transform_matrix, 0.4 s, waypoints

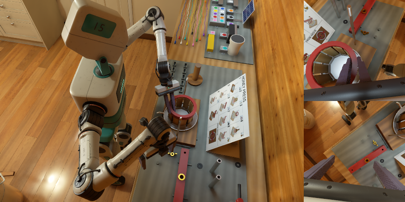R 360 -360 319, 0 0 -100, 79 61 0, 128. L 418 -18 175, 24 -44 -87, -88 -48 -1, 19. Base. Camera 365 -685 1178, -5 58 -81, 100 9 0
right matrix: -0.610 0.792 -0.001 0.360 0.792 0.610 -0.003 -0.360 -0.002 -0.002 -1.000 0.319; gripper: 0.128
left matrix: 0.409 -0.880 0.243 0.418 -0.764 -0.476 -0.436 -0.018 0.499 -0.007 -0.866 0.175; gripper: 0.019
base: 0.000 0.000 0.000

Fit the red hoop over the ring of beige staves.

right matrix: -0.618 0.786 0.000 0.360 0.786 0.618 -0.003 -0.359 -0.003 -0.002 -1.000 0.319
left matrix: 0.416 -0.875 0.246 0.418 -0.758 -0.483 -0.438 -0.018 0.502 -0.004 -0.865 0.171; gripper: 0.034
